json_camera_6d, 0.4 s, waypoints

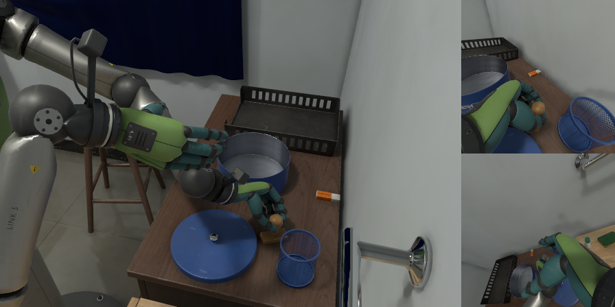R -65 -50 612, 34 -20 92, 86 47 -21, 96, tips 15 -12 123, 21 106 124, 4 106 125, -13 107 122, -28 104 102. L 105 156 868, 54 82 19, -57 52 -64, 22, tips 15 -28 124, 21 -66 125, 4 -65 126, -13 -60 122, -28 -62 109. Camera 1548, 1 -78 -63
{"right": {"position": [-0.065, -0.050, 0.612], "rotation": [0.386, -0.861, -0.330, 0.859, 0.466, -0.213], "gripper": 0.096, "thumb": [0.015, -0.012, 0.123], "index": [0.021, 0.106, 0.124], "middle": [0.004, 0.106, 0.125], "ring": [-0.013, 0.107, 0.122], "little": [-0.028, 0.104, 0.102]}, "left": {"position": [0.105, 0.156, 0.868], "rotation": [0.622, -0.233, -0.748, -0.572, 0.518, -0.636], "gripper": 0.022, "thumb": [0.015, -0.028, 0.124], "index": [0.021, -0.066, 0.125], "middle": [0.004, -0.065, 0.126], "ring": [-0.013, -0.060, 0.122], "little": [-0.028, -0.062, 0.109]}}

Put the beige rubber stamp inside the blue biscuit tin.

{"right": {"position": [-0.065, -0.050, 0.612], "rotation": [0.386, -0.861, -0.330, 0.859, 0.466, -0.213], "gripper": 0.096, "thumb": [0.015, -0.012, 0.123], "index": [0.021, 0.106, 0.124], "middle": [0.004, 0.106, 0.125], "ring": [-0.013, 0.107, 0.122], "little": [-0.028, 0.104, 0.102]}, "left": {"position": [0.105, 0.129, 0.855], "rotation": [0.624, -0.234, -0.745, -0.568, 0.519, -0.639], "gripper": 0.006, "thumb": [0.016, -0.039, 0.121], "index": [0.020, -0.060, 0.124], "middle": [0.004, -0.059, 0.124], "ring": [-0.013, -0.061, 0.122], "little": [-0.028, -0.062, 0.109]}}
